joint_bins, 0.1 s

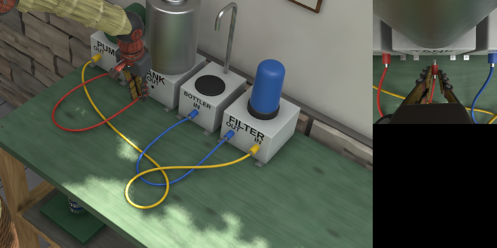R joints 28 16 32 83 4 38 -15, 613 -296 62, 19 -5 -98, -27 -96 0, 17. Torso joints 105. Camera -573 -788 1229, 68 20 -71, 34 -94 7

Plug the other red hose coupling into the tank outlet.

128 129 127 126 128 129 129 1 128
